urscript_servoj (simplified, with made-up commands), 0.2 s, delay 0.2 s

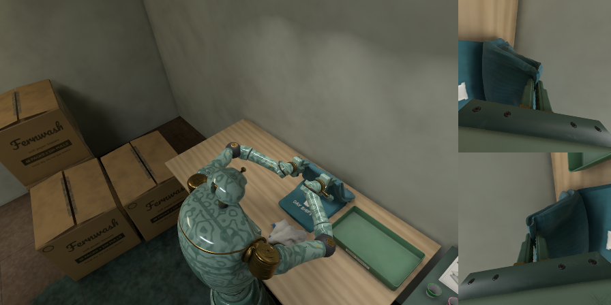R joints 69 15 -68 83 26 -80 0, 691 -58 234, 90 1 -43, -43 0 -90, 7. L joints 93 28 -104 92 37 -72 24, 683 125 232, 90 0 -43, 43 -1 90, 6. Torso joints 345. Base. Camera -204 -649 1428, 34 66 -67, 81 -57 -14
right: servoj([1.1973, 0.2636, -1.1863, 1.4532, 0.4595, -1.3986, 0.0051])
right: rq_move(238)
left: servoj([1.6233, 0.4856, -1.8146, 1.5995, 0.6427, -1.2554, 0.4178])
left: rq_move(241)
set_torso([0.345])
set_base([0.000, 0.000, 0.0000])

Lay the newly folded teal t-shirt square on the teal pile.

right: servoj([1.1094, 0.3098, -1.2080, 1.5947, 0.4534, -1.5008, 0.0796])
right: rq_move(244)
left: servoj([1.5572, 0.5241, -1.8192, 1.7283, 0.6232, -1.3671, 0.5011])
left: rq_move(247)
set_base([0.000, 0.000, 0.0002])
